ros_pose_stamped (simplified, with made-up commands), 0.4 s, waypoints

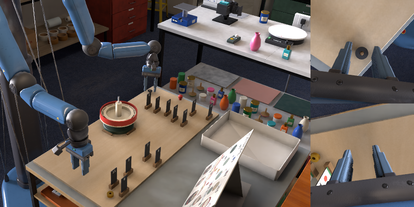R 606 -248 83, 0 0 -100, -100 0 0, 40. L 399 458 36, 15 -26 -96, -87 -50 0, 41. Base. Camera 1419 -960 1066, -48 69 -54, 80 60 6
right_pose: {position: {x: 0.6057, y: -0.2483, z: 0.0828}, orientation: {x: 0.708, y: -0.707, z: -0.001, w: 0.001}}
right_gripper: {position: 0.0403}
left_pose: {position: {x: 0.3986, y: 0.4580, z: 0.0360}, orientation: {x: 0.856, y: -0.494, z: 0.129, w: 0.075}}
left_gripper: {position: 0.0405}
base: {forward: 0.0000, left: 0.0000, turn_left: 0.000}

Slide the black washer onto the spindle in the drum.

right_pose: {position: {x: 0.6063, y: -0.2479, z: 0.0825}, orientation: {x: 0.707, y: -0.707, z: -0.002, w: 0.000}}
left_pose: {position: {x: 0.3986, y: 0.4580, z: 0.0320}, orientation: {x: 0.857, y: -0.494, z: 0.129, w: 0.074}}
left_gripper: {position: 0.0005}
base: {forward: -0.0003, left: 0.0000, turn_left: 0.000}
